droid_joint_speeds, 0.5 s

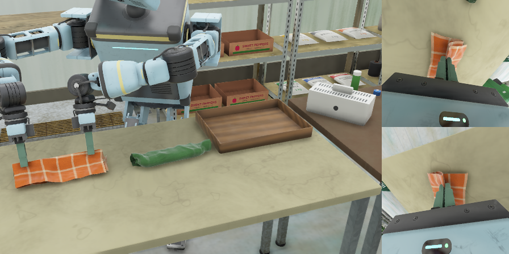R joints 123 45 -100 91 85 -62 -70, 632 -236 52, 32 17 -93, -83 -43 -36, 2. L joints 126 -3 -102 81 76 -85 22, 538 -61 52, 33 15 -93, 84 41 36, 2. Torso joints 351. Base. Camera 1588 417 757, -86 -13 -49, -15 99 0

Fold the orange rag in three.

[-0.13, 0.25, -0.02, 0.32, -0.33, 0.32, 0.20, 1.00, -0.03, -0.14, -0.15, 0.11, -0.22, -0.07, 0.31, 1.00, 0.000, 0.000, 0.000, 0.000]
